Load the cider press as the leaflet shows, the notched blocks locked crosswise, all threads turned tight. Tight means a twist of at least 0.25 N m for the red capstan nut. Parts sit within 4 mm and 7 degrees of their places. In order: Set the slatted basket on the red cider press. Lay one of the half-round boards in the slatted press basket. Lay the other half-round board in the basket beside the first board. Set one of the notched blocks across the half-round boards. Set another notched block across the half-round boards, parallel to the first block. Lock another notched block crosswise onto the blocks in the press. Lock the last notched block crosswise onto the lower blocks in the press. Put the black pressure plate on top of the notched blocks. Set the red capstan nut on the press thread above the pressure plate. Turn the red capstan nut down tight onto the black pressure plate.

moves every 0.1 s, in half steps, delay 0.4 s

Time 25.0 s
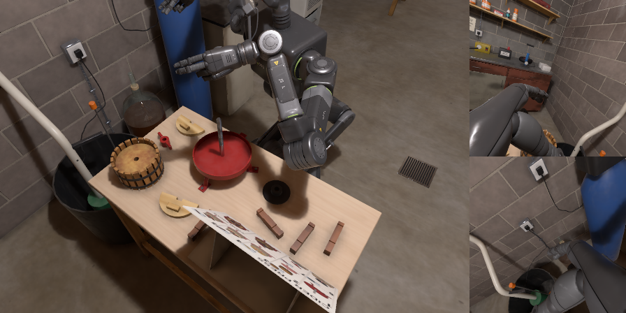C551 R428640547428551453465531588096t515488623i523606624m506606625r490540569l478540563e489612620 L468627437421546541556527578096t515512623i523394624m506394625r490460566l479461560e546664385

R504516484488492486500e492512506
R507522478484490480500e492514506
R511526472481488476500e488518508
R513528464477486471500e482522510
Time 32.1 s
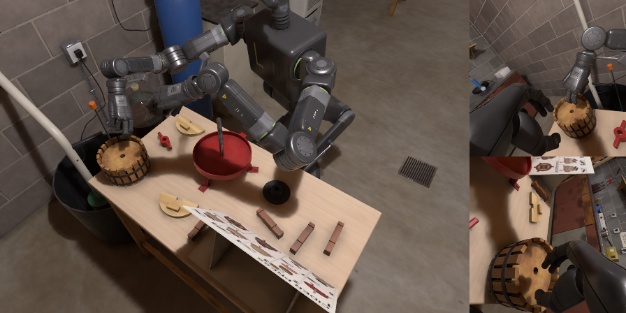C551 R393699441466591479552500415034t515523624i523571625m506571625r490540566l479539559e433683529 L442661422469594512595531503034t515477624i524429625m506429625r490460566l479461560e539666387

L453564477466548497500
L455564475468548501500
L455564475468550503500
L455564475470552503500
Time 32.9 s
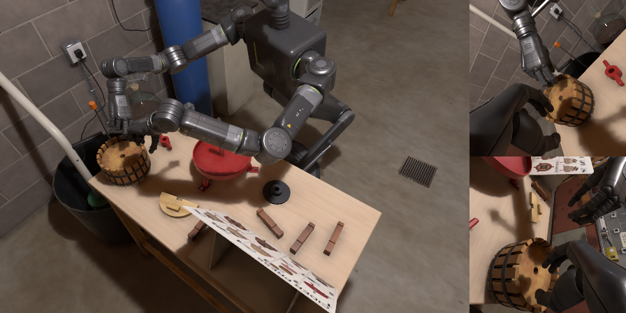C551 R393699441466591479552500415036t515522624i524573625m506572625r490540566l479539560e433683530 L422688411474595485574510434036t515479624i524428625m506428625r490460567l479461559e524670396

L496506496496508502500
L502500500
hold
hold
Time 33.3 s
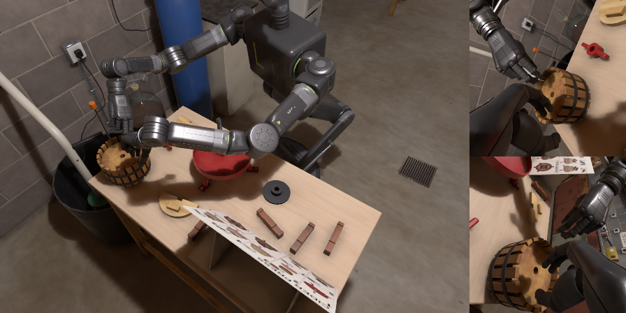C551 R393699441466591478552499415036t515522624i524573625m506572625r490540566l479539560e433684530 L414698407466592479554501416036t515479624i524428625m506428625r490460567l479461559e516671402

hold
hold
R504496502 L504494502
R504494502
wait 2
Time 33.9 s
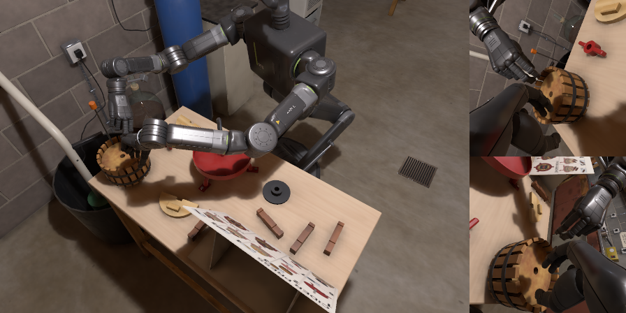C551 R393699441466591478552499415036t515522624i524573625m506572625r490540566l479539560e433684530 L414699407465591479552500415036t515479624i524428625m506428625r490460567l479461559e515672403

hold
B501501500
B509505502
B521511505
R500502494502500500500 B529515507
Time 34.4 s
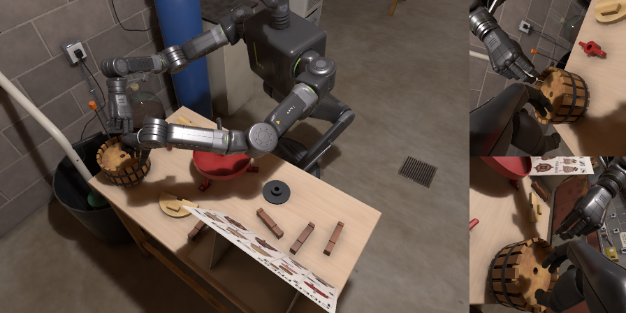C551 R393698441466591478552499415036t515522624i524573625m506572625r490540566l479539560e433683530 L414698407465591479552500415036t515479624i524428625m506428625r490460567l479461559e515671403

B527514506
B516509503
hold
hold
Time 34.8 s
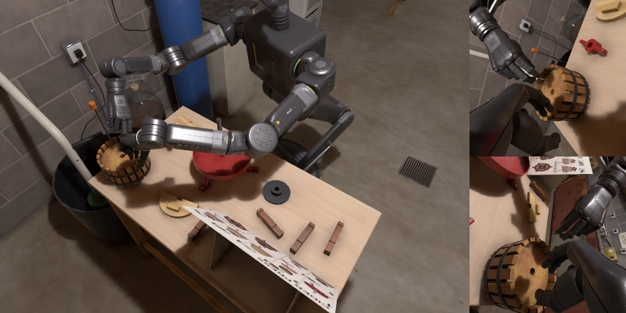C551 R392697438465591478553499415036t515522624i524573625m506572625r490540566l479539560e430683525 L413697403465591478553500415036t515479624i524428625m506428625r490460567l479461559e513671399

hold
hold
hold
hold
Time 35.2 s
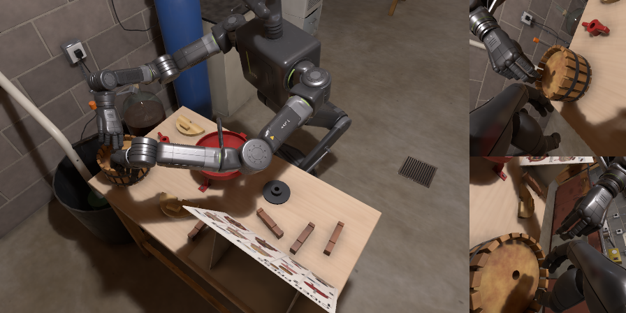C551 R388699425466592479554500416036t515522624i524573625m506572625r490540566l479539560e426683516 L410699391466592479554501416036t515479624i524428625m506428625r490460567l479461559e511672390

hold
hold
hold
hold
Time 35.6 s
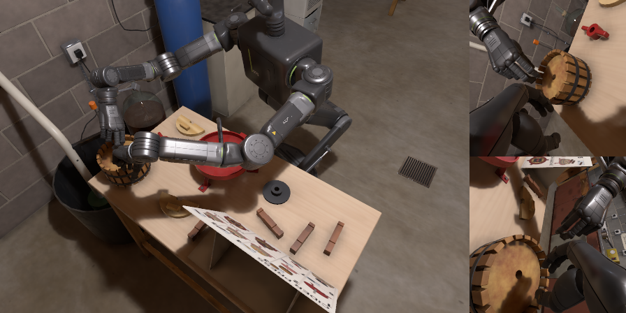C551 R389698427466592478554500416036t515522624i524573625m506572625r490540566l479539560e427683516 L410698393466592478554500416036t515479624i524428625m506428625r490460567l479461559e511672391

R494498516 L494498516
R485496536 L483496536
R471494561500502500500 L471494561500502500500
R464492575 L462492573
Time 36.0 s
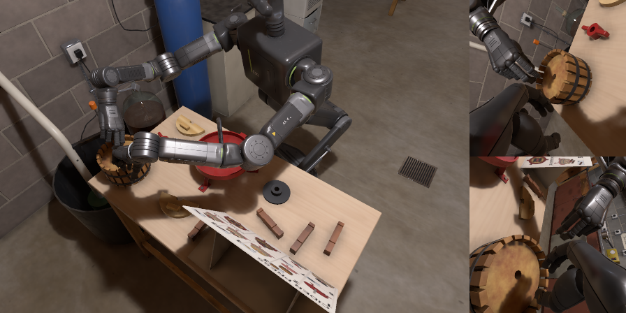C551 R389698427466591478554500416036t515522624i524573625m506572625r490540566l479539560e427683516 L410698393466591478554500416036t515479624i524428625m506428625r490460567l479461559e511671391

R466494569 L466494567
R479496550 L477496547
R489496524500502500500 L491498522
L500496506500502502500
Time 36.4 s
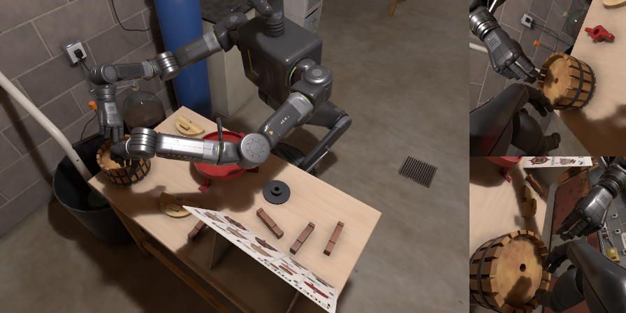C551 R386698433466591479553500415036t515522624i524573625m506572625r490540566l479539560e425684521 L407698399466592479553500415036t515479624i524428625m506428625r490460567l479461559e508671394

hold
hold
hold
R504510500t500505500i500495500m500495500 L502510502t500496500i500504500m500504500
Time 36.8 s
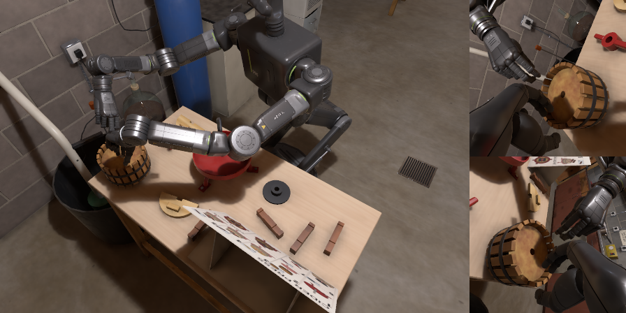C551 R380697444466591478553500415036t515522624i524573625m506572625r490540566l479539560e424685528 L401698410466592479553500415036t515479624i524428625m506428625r490460567l479461559e503670399

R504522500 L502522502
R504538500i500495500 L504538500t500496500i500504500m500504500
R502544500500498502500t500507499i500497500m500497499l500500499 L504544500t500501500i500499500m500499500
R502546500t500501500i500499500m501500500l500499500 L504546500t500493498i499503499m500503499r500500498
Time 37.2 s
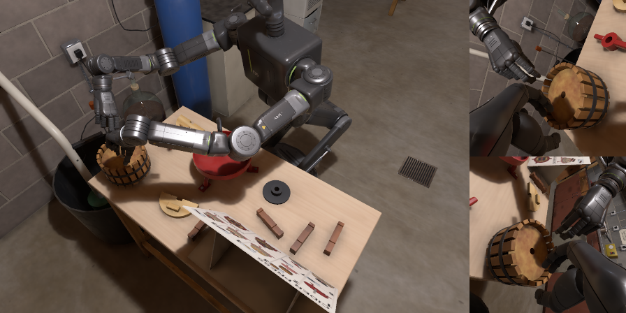C551 R380697444466591479552500415035t515522624i524572625m506572625r490540566l479539560e424685528 L401697410465591479552500415036t515479624i524428625m506428625r490460567l479461559e503670399

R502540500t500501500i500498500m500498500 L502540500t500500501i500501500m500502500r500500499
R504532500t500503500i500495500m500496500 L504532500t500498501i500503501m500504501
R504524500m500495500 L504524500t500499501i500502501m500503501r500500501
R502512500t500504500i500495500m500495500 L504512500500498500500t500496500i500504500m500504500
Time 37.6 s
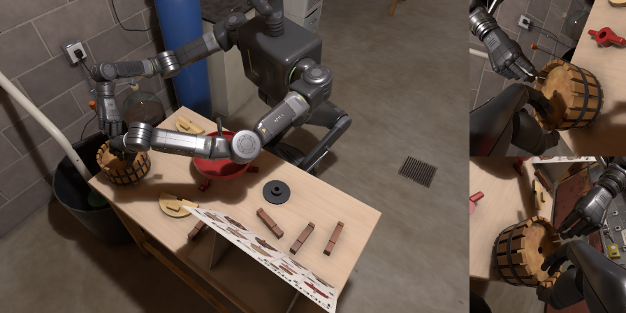C551 R380706444465591479553500415022t515529624i524567625m506566625r490540566l479539559e425688529 L401706410465591479552500415029t515475624i524432625m506431625r490460566l479461559e504675399

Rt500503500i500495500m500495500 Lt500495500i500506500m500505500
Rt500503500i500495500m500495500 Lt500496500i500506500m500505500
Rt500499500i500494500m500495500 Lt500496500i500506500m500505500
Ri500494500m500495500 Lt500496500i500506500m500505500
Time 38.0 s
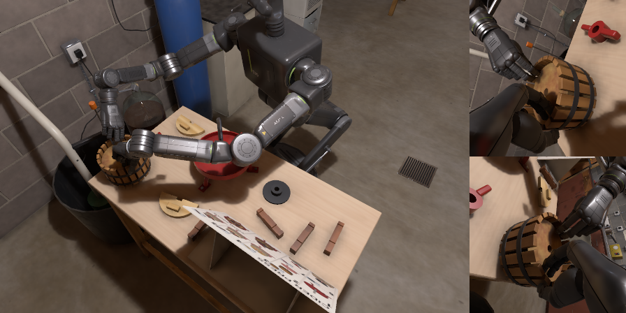C551 R380712444465591479553500415016t515532624i524562625m506562625r490541566l479539560e426692530 L401712410465591479552500415022t515472624i523435626m506436625r490460566l479461559e504679399

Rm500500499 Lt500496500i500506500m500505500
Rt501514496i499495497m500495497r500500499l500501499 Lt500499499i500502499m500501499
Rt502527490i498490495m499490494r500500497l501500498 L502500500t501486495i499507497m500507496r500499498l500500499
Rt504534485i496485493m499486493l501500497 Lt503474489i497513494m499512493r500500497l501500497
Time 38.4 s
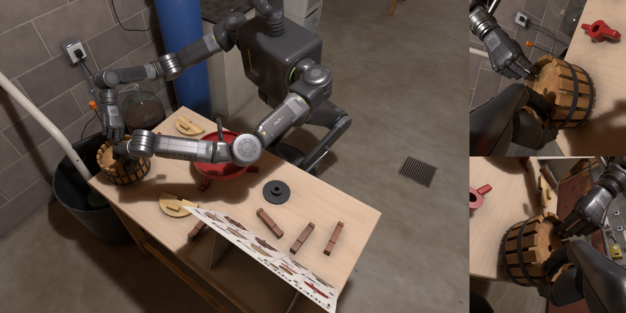C551 R380712444465591478553500415010t515532624i524557626m506557626r490541566l479539560e426692530 L402712410465591479553500415011t515467624i524442626m506442626r490460566l479461559e505679399

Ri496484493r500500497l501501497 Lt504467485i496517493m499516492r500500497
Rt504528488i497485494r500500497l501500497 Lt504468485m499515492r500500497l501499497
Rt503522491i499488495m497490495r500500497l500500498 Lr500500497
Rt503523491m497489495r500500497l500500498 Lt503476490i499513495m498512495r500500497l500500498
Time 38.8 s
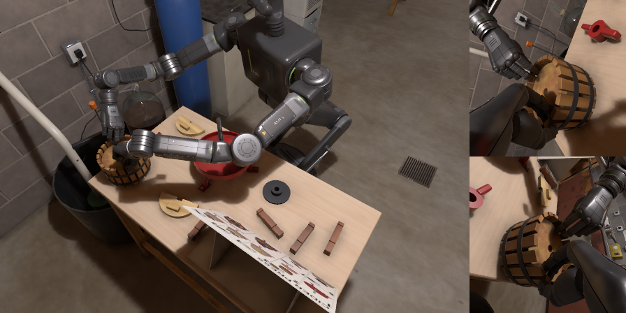C551 R380712444465591478553500415006t515535624i524555625m507556624r490540564l479539558e426692530 L401712410465591479553500415007t515466624i524444625m506443625r490460565l478461559e504679400

Rt504527488i497486494m497488494r500501497l500500498 Lt502478491i500511495m498511495r500500497l500500498
Rt504530486i496485493m499486493l500501498 Ll500500498
R504490500t504532485i496484492m499485492r500501498l500501498 L504488500r500499497l500499498e498488498
R508472500r500501498 L508472500
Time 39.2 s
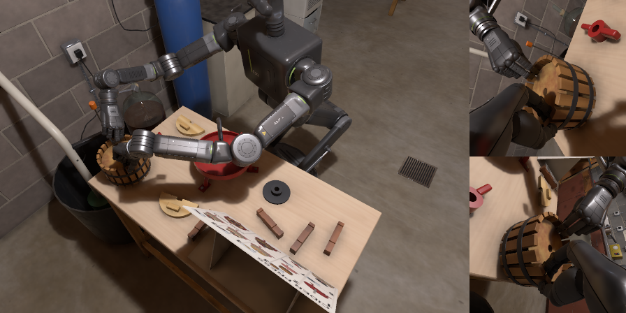C551 R380712444465591478553500415006t515535624i524555625m507556624r490540560l479539555e426692530 L401712410465591479553500415005t515464624i522444625m507444625r490460561l479460555e504679400

R514442500l500501499 L512442500t503476490i497512495m500512494l500499498
R518404500 L518406500t503473488i496514494m499513493r499499499
R526378503i496484493r500501499l500501499 L526378503t503470486i496516493m499515491l500499499
R532376501500502500500 L532376501500502500500t503469485m499516491r500499499
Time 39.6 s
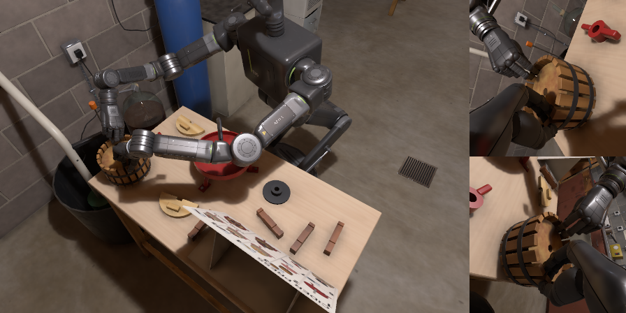C551 R380712444466591479553500415005t515535624i524555625m505556625r490541558l478540552e426692530 L402712410466592479553500415006t515465624i524444625m506443625r490459558l479460553e505678399

R542384501500504500500 L540386499r500499499
R556394501500506500500 L550396497500504500500r500498499e519454476
R572404502500508500500 L564404496500508500500e527462471
R588412502500510500500 L576412496500510500500e537468465
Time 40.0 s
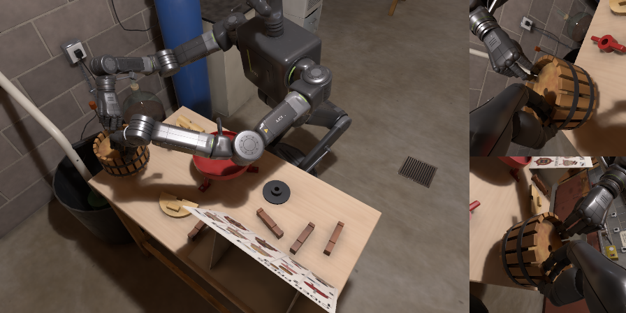C551 R384695444465591478553500415006t516535624i525555625m503555624r490542556l478541551e424687529 L405695410465591479553500415006t516464624i523444625m507444625r490458557l478458551e506672396

R598422502500510500500 L586422496500510500500
R602428504500512500500 L590426496500512500500
R604430505500512500500t502532485i494483492 L590430496500512500500
R604430503500512500500e499460478 L590432494500512498500
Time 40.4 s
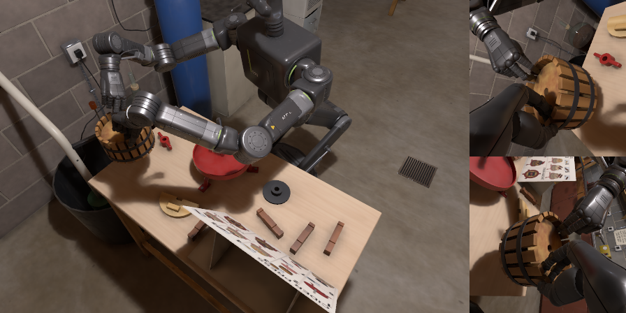C551 R395675444464591480549500413006t516534624i526555625m503555625r490542556l478542551e422679527 L415675409465591480549500413005t517464624i523444625m510444625r490457556l478458551e510663391

R604430503502512498500e496440486 L588432494500512498500
R604432505502512498500e494424492 L588432494500512498500
R606434505502512500500t500533484i490483491m502486493e496416490 L590432496500512500500
R606440505502510500500e502414488 L592438496500510500500
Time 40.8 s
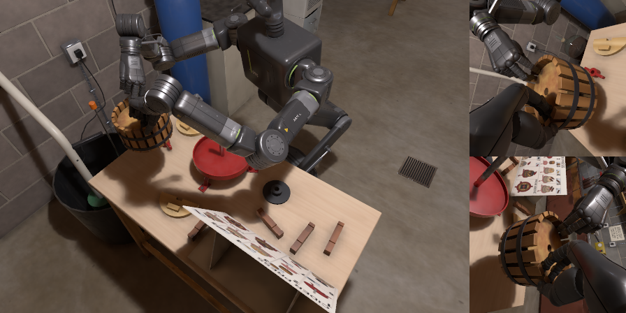C551 R415661444462591482542500409006t517534624i529554625m503555624r490542556l478542551e422675524 L432662408463591483542500409005t517464624i523444625m510444625r490457556l478458551e519659384

R606446503500510498500m500487493e508410486 L594446496500510500500
R608458503500508498500i495483492m496490495e512420484 L596458498500508498500t503469485i497515494m495516491
R604474503e515438478 L596476498
R602484502i496484493m498488494e519442476 L596486498500502500500
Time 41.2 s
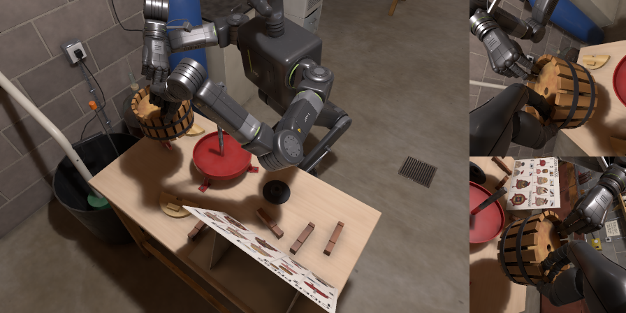C551 R436649445461591486534501406005t517534624i526554625m508555624r490542556l478542551e421661522 L450649408462591486534500406005t517464624i523444625m510444625r490457556l478458551e528655379

R598496502502502498500e521450472 L596496500
R598500502e525456465 L596500502
R584502502t502531485i502485493m498487493e525462467 L584502502502500498500
R564500504e518460486 L564500502
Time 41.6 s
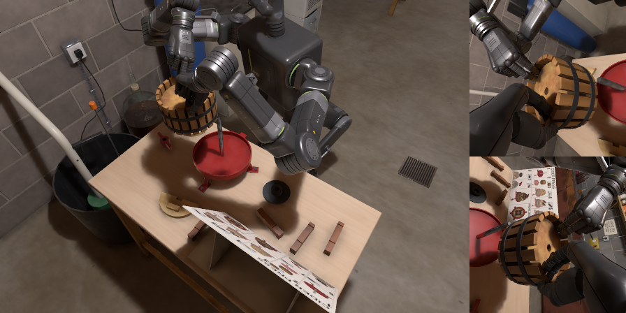C551 R457643445461591488530500405005t516535624i524554625m507555625r490542556l478542551e423645518 L469643407461591487530500405005t517464624i523445625m510444625r490457556l478458551e538653375

R538500505500500500500e512466498 L538498503
Ri496483492 L514494504i497514494m495517490
L502496504
R500492504
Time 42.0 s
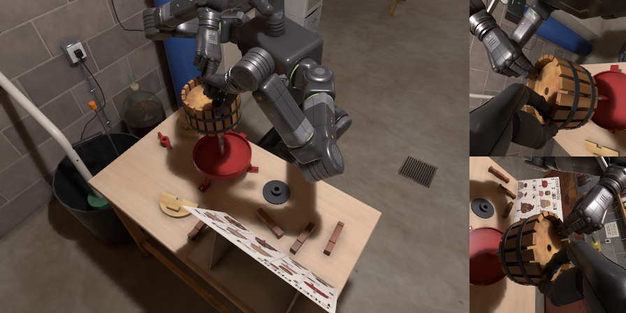C551 R475644445461591489529501404005t516535624i522554625m508556625r490542556l478542551e428635512 L487644407461591488529500404005t517465624i523445625m510444625r490457556l478458551e553656371

hold
R504494504
R498494504504496502500 L502498504502496502500
R492498504506494504500 L500506504506494504500
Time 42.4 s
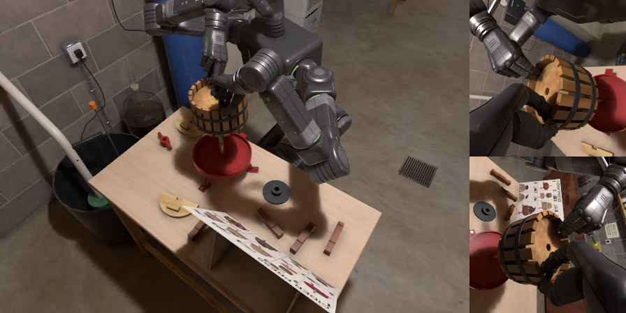C551 R478644445461591489529500404005t516536624i525554625m509556625r490542556l478542551e430631512 L490644407461591488529500404005t516464624i523445625m508444625r490457556l478458551e557658370

R492504504 L498512504
R498510504 L500514504
R502512504 L502510504
R502510504 L502508504
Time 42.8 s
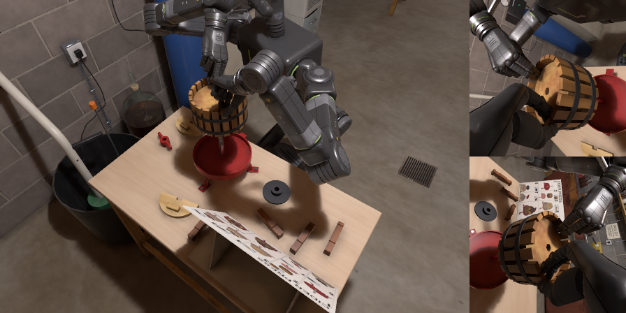C551 R478644445460591489530502405005t516536624i525555625m509556625r490542556l478542551e430631512 L490645407461591489530501405005t516464624i523445625m508444625r490457556l478458551e557658370

hold
R502496504
hold
hold
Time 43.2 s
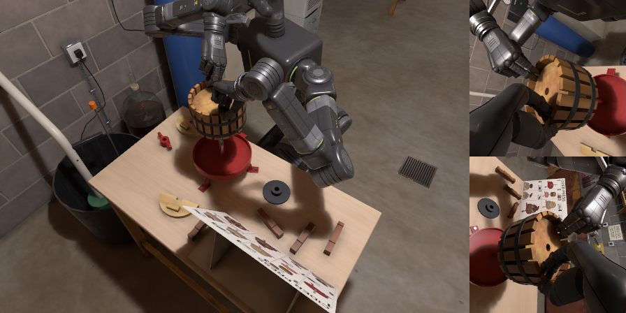C551 R477647445459591490531503405005t516535624i525554625m509556625r490542556l478542551e429633512 L490649407460591490531503405005t516464624i523445625m508444625r490457556l478458551e560661370

hold
hold
L500494506
hold
Rt502531485m496486492
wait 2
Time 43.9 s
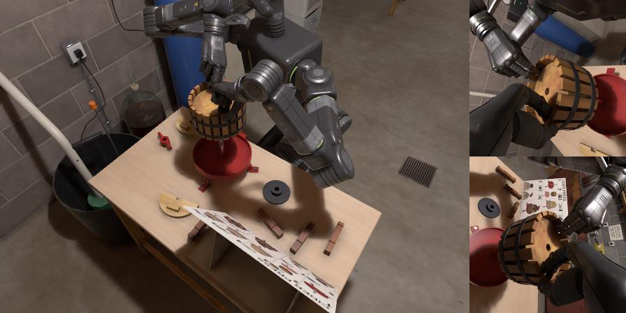C551 R477648445459591490531503405005t516535624i525554625m509556625r490542556l478542551e429634512 L490650407460591490531503405005t516464624i523445625m508444625r490457556l478458551e561662370

hold
R502512504500498500500 L504510504500498502500
R500530504500498502500 L504528504e530516501
R500554504m503486493 L504552504498498502500i498513494
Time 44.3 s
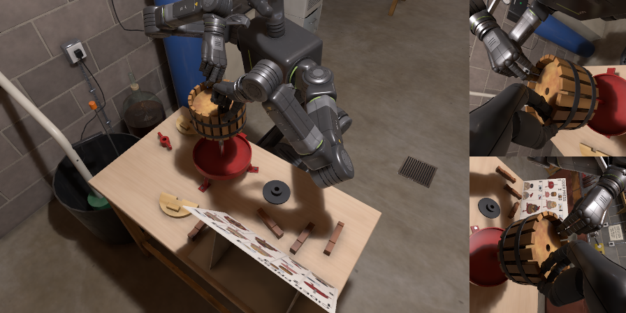C551 R477648445459591490531503405005t516535624i525554625m503555624r490542556l478542551e429634512 L489650407460591490531503405005t516465624i523445625m508444625r490457556l478458551e560662370

R502566504500500502500 L504566504498498502500
R502578504 L504578504
R502582504t501532485m498490495 L502580504i498512495m497518490
R502586504 L502582504
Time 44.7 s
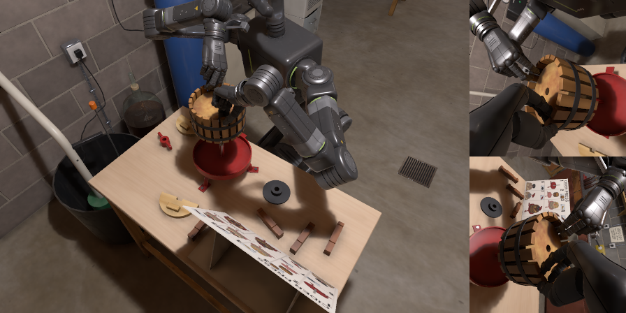C551 R477653445459590489533503406005t516535624i525554625m503555624r490542556l478542551e428636512 L490654407459591490532504405005t516465624i523445625m508444625r490457556l478458551e563664370

R502594504t503523488i496489495m497489494r499501500 L504582502
R500592504t504522489 L502580500i497511495m500515492
R500580504t504521489i496489495m498488494 L500570500e540512509
R500560504t500497504i500505502m499500503r500497510l501497509 L500552502
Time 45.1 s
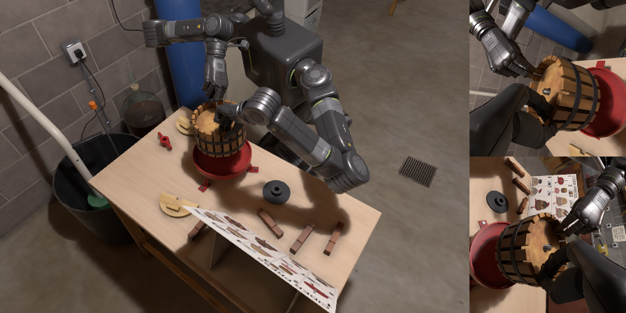C551 R477669445458590489533503406000t515545621i524549623m508551623r490542556l478542551e425645513 L490671408459590489532503405006t516464624i525445625m506443625r490457556l478458551e573671371

R502538504 L502532502t502471486i496513495m503515492
R502526504t501498503m503502502 L502530504t502484491i495515494m502506497
R500518504t501504498i499496499m501499498r500500501l500500501 L502524502t502489494m501503499
R500518504i499494498l500501499 L500516500t499512507i500499500m501494506r500503510l501503509
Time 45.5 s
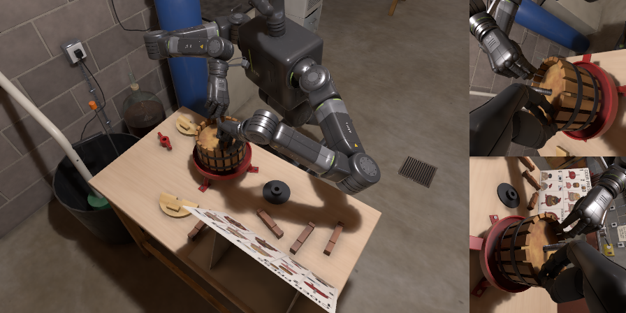C551 R477686445458590489533504406000t514546621i523550624m504548622r490543556l478541551e424656514 L490688407459590489532503405001t517460623i526443626m502446624r490457556l478458551e581676374

Rt501506498i499491498m500497499r500501498l501501498 Li501500500
Rt502507498m500496499r500501498l501501498 L502508496t499510506
Rt502509497r500500497l500500498 Lt499508503i499505498m501491506
Rt502510496i497490496m500496498r500500498l500500498 Lt501496498i498512496m500496504r500500498l500499498
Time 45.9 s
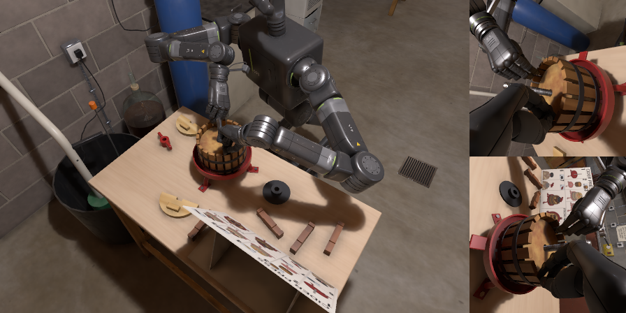C551 R477690445458590488533502406000t514544624i524555626m506551624r490540565l478539559e424660514 L490692408458590489533504406000t516447617i522444626m505458617r490457556l478458551e584676374

R498510504 L502504496t502485492i496518493m500502501r500500497l501500497
R500496504t502512495i497489496m499495498r500501499e504500506 L502488498500500498500t503483490i496518492m500503500r500500497l501500497e498498506
R500476504502498500500t502513495r500501499l500501499e512490510 L502468498r500500497l501499497e496490510
R502452504500498502500t502514494i497488495m499494497r500500498e516476512 L502448500m500504498r500500497l501500497e492478514
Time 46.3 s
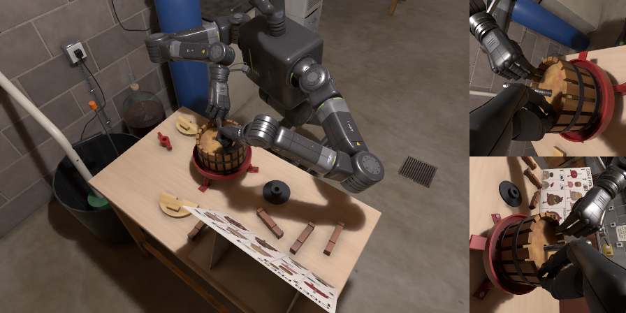C551 R477690445458590488532502405000t514543624i525555627m506550624r490541562l479540557e424660514 L490691408458590488533503406000t516447619i524442626m505458618r490460566l479461560e584676374

R502438506t501514495e516466512 L502442506500500500500t502483490i495516493m499504498r500500497l500500498e490474512
R502442506t502515494r500500499l501500499e514466510 L500446506r500499497l500500498e490472512
R498454504i497491496m500493496r500501499e514470512 L498456502t503486492r500499497l500500498e494472512
R498456502t502516493i497490496e514470510 L498458502l500499498e496470512
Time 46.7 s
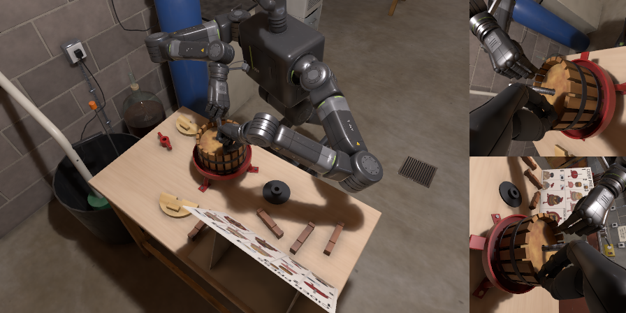C551 R477687444458590489533504406000t516545623i524551626m505549624r490541561l478540555e425659514 L490688407458590488533503406000t517446619i526446625m506458619r490460561l479460556e584676375

R498456500t502517493i497489496l500500499e514470510 L500458502t501485491r500499498e496468512
R502514502t502518491m500492495r500500499e502500508 L502512504t502485491i494512495l500499499e512492504
R502532504t502519491i497487495e492520496 Lt502486491i495512495m499503498r499499499l500499499e508518494
Rt502519490m498491495r500500499e490524486 L500522502m499502498r499499499l500499499e496528490
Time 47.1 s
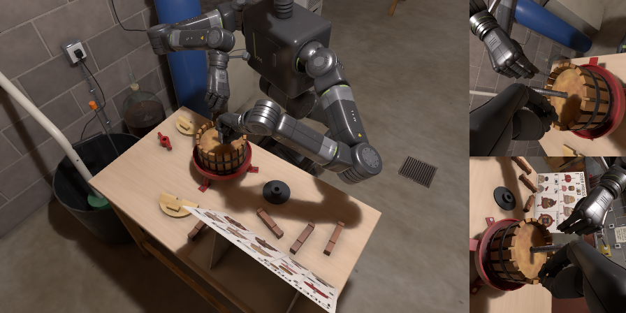C551 R477676445457590489533504406000t516546623i523552625m505549624r490542560l479540554e427653517 L490677407458590489533503406000t517444618i526449624m506458619r490459558l479460553e582670378

Rl500501499 Lt503487492
Rt502520489i497486494m499491495r500501499 Li495511496m498501498
R502490506t502512494i498490496m502498499r500501497l500501498 L502490504t501494496i496507498m498498499r500499498l500499499
R504478506t501503498i499495498m502502501e508498500 L504478504t501502501i497502500m499495501l500499498e494498506
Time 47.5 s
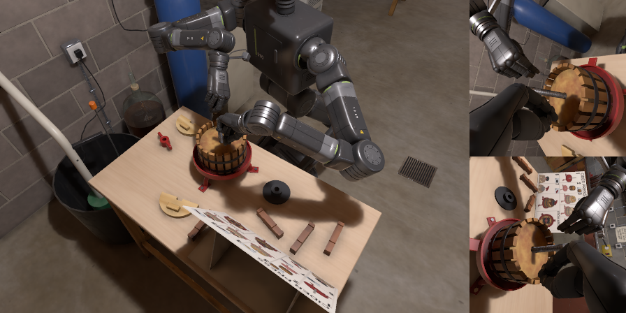C551 R477678445458590489533504406000t517547623i524552626m507549624r490542559l478540553e428652518 L490679408458590489533503406000t517444618i526449624m506458619r490458556l478459551e583668379

R502462504t500494501i499500500m502505503l500501498e514492500 L502462504t501512507i499497502m500492505r500499498e490488512
R500454502i500499500r499500500l501500500e518484504 L500454504t500517508i500495502m501491506r500499499e492478514
R498462502i500499500r500500502l501499502e516484506 L500460504m501493504r500500502l501501502e494476514
R500476502t498496501r500499503e512498502 L498476502t500514505r500501504l501501504e494488510
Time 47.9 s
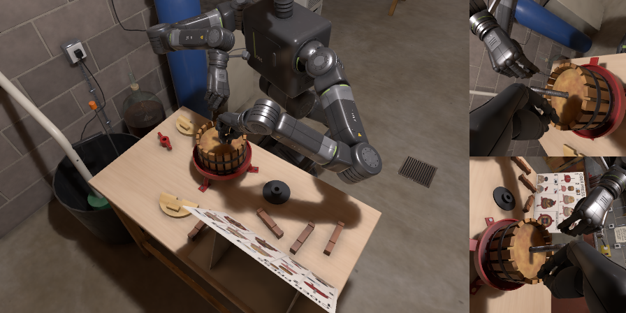C551 R477676445457590488533504406000t515550621i525551626m504546622r490543557l478542552e428652517 L490677408458590488533503406000t516441616i526452624m504457617r490457555l478458550e581669378

R500492500r500499503l500499503e508510498 L498492500i501498501r500502505l501502504e494502506
Rt499496501m500504502 Lt499514504l501501503
Lt498514504r500501502
R500496504r500500501 Lt498514504
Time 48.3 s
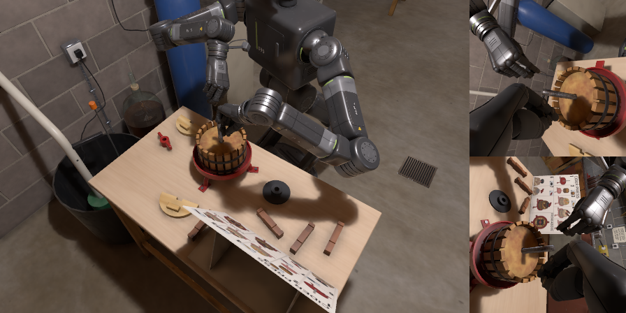C551 R477668445457590489533504406000t516547621i526553626m505547623r490542557l479541552e430650518 L490669408458590489533503406000t517445620i526448626m505454620r490457555l478458550e579666380

Li501499500r500500501l500500501
R500498506m499504502 Li501498500m500494504
R492510510500496498500t499489502i501506502m499512504r500500501l501500501 L502486498500494502500t497513504
R482524520500492496500t498473503i503520503m499522504r500499503l500500502 L502470490502486502500t497513504
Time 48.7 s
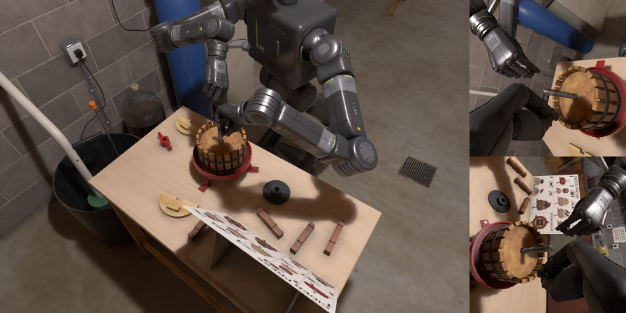C551 R477668445458590489533504406000t516546621i526552626m505547623r490541560l478541554e432651518 L490669407458590489533503406000t517446619i527447626m505454620r490459560l479459554e579666381

R463546535498486492500t499465502i501533501m500534502r500498504l500500503 L501446478502474504500t497513504i502497501
R449564549498480488500t500471500i500524499m501524499l500500502 L501428468504464506500t497513504
R439578557500476486500t500484499i498515497m501517498r500500502l500500502 L503410458504454508500
R435584560502472486500t500494500i497505498m501507499r500500502 L503400452504450508500i499500500
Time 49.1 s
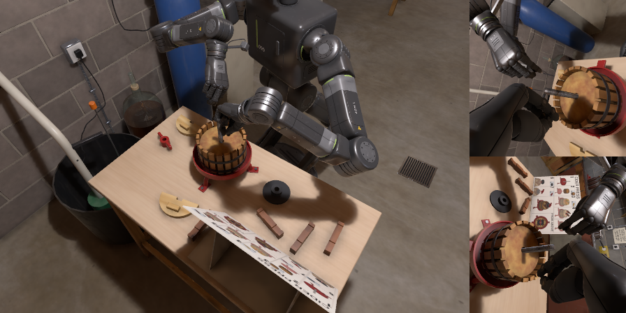C551 R476669446458590488535504406000t516540622i526556627m504554626r490541561l478540555e431652519 L490668407458590488535504407000t517447618i527449626m505454620r490458560l478460555e579666381

R433588560504472484500m501503500 L505402452502452508500t498498499i497503499m500501499
R431590560506474484500r500500501l501499501 L503414460502456508500t499508502i498502500m500495501r500501506l501501505
R431590560508474486500t500501500 L503436472502468508500t499505502i498502500m500499501
R431590558512474486500i500500499 L500456480500478504500t500504502m501499502
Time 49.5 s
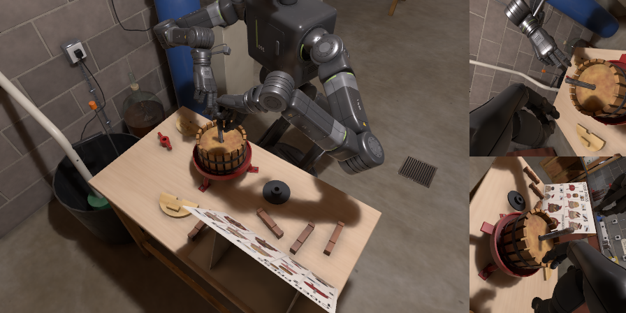C551 R466683455468593483548500412061t515508623i526584627m505584626r490540565l478540558e429661541 L490653399459589479558508419000t515458622i529445627m505448623r490458560l478460555e581660379

R435584554514476486500 L500478490500488502500t501499501i498502500
R441576549514478488500t500501500i499499499m501499499 Lt501497500m501502500
R457558537512482492500t500501501 Lt501496500m500502500
R471538525508488494500 L502498502t500496500m500502500
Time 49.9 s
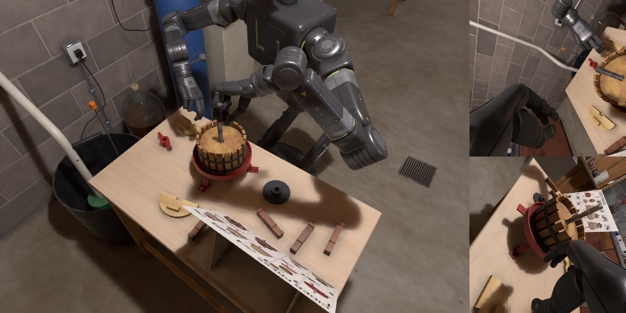C551 R453702467481597483563499423063t515507624i524586626m506585626r490540566l479540559e432665566 L491637391461587470577513438002t513464624i526447626m505446624r490460566l479461559e580652377

R486518514 Lt500497500
Lt501490496i498506498m500504498r500500499l500500499
Lt503478490i496512495m499511494r500500497l500500497
Lt504474486i496514493m499513492
